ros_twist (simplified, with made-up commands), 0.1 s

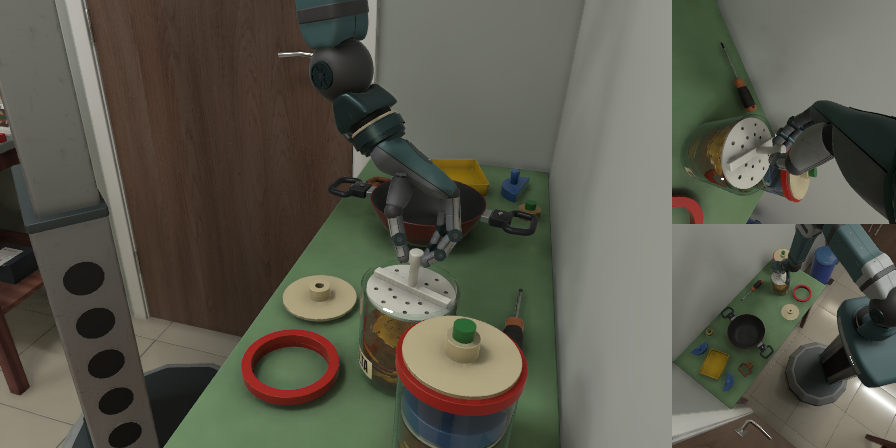R 242 -542 182, -30 -29 -91, 76 -64 -5, 11, tips 15 33 124, 24 58 125, 6 59 125. Base. Camera -137 -974 531, 46 75 -48, 85 -52 0

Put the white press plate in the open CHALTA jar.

twist: {linear: {x: -0.004, y: 0.016, z: -0.004}, angular: {x: -0.08, y: -0.08, z: -0.01}}
gripper: {position: 0.000}
thumb: {thumb_x: 0.000, thumb_y: 0.000, thumb_z: 0.000}
index: {index_x: 0.000, index_y: 0.000, index_z: 0.000}
middle: {middle_x: 0.000, middle_y: 0.000, middle_z: 0.000}
cmd_vel: {linear: {x: 0.000, y: 0.000}, angular: {z: 0.00}}
